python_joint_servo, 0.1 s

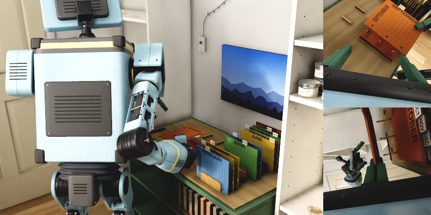R joints -47 -9 32 122 -48 51 148, 157 -337 116, 97 23 -10, -9 -7 -99, 3. L joints 83 -6 -85 75 -85 54 -44, 356 -246 177, -30 -65 -70, -91 41 1, 110. Torso joints 476. Base. Camera -1315 -407 817, 94 8 -34, 8 -100 -4
right.servo_j([-0.813, -0.156, 0.565, 2.127, -0.831, 0.897, 2.585])
right.gripper.move(0.003)
left.servo_j([1.444, -0.106, -1.491, 1.303, -1.483, 0.947, -0.770])
left.gripper.move(0.110)
torso.move(0.476)
base.move(0.000, 0.000, 0.000)

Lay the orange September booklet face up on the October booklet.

right.servo_j([-0.804, -0.151, 0.561, 2.127, -0.836, 0.888, 2.586])
right.gripper.move(0.000)
left.servo_j([1.443, -0.107, -1.491, 1.302, -1.482, 0.947, -0.771])
